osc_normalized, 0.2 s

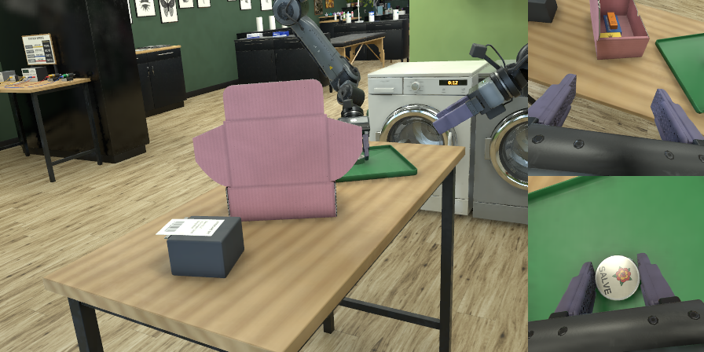R 147 -250 26, 60 31 -74, 46 -89 0, 52. L 440 76 207, 19 -82 -54, -98 -19 -4, 94. Base. Camera 1542 353 460, -79 -53 -30, -53 84 -9

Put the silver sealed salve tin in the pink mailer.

[0.000, 0.000, 0.000, 0.000, 0.000, 0.000, 0.07, 0.000, 0.000, 0.000, 0.000, 0.000, 0.000, -1.00, 0.000, 0.000, 0.000]
